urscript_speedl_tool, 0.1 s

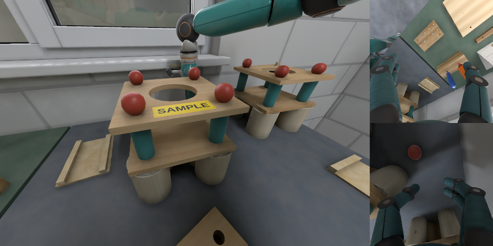R 21 211 466, 5 100 5, 4 -5 100, 47, tips 0 -33 145, 12 32 147, -12 32 147. L -461 11 -81, 0 100 0, -89 0 45, 126, tips 0 75 146, 12 -74 147, -12 -74 147. Base. Head -43 34. Camera 305, 0 57 82, 100 0 0

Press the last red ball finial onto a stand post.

speedl(in_tool([0.111, -0.062, 0.085, 0.03, -0.01, 0.83]), a=5) # right
rq_move(159) # right
set_thumb([0.000, 0.000, 0.000]) # right
set_index([0.000, 0.000, 0.000]) # right
set_middle([0.000, 0.000, 0.000]) # right
speedl(in_tool([0.000, 0.000, 0.000, 0.00, 0.00, 0.00]), a=5) # left
rq_move(0) # left
set_thumb([0.000, 0.000, 0.000]) # left
set_index([0.000, 0.000, 0.000]) # left
set_middle([0.000, 0.000, 0.000]) # left
set_base([0.000, 0.000, 0.00])
set_head([0.00, 0.00])
